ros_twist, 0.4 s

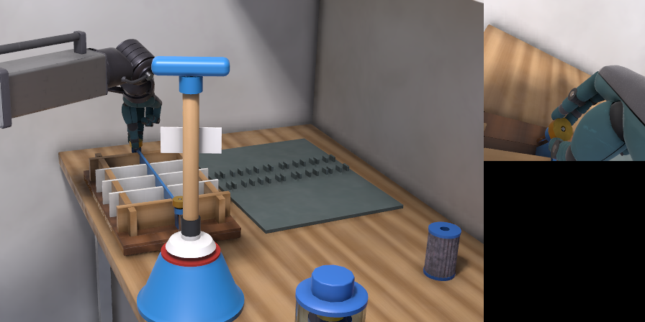R 638 465 88, -1 0 -100, 30 95 0, 18, tips 12 30 122, 25 62 123, 7 65 123, -7 29 64, -17 31 56. Base. Camera 329 -1124 683, 30 88 -37, 95 -32 2

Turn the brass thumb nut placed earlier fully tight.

twist: {linear: {x: 0.000, y: 0.000, z: 0.000}, angular: {x: 0.00, y: 0.00, z: 0.00}}
gripper: {position: 0.021}
thumb: {thumb_x: -0.022, thumb_y: -0.061, thumb_z: 0.023}
index: {index_x: 0.006, index_y: 0.027, index_z: 0.006}
middle: {middle_x: 0.001, middle_y: 0.032, middle_z: 0.012}
ring: {ring_x: 0.001, ring_y: -0.001, ring_z: 0.003}
little: {little_x: 0.000, little_y: 0.000, little_z: 0.000}
cmd_vel: {linear: {x: 0.000, y: 0.000}, angular: {z: 0.000}}
